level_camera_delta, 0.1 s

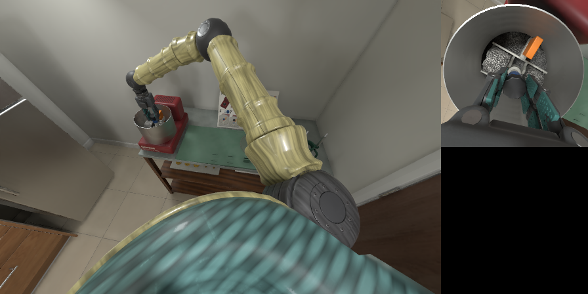R -420 605 714, 1 100 0, 100 -1 6, 38. Base. Head -39 52. Camera 840, 0 79 61, 100 0 0

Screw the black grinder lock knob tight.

R497499499500500501518 B500500500
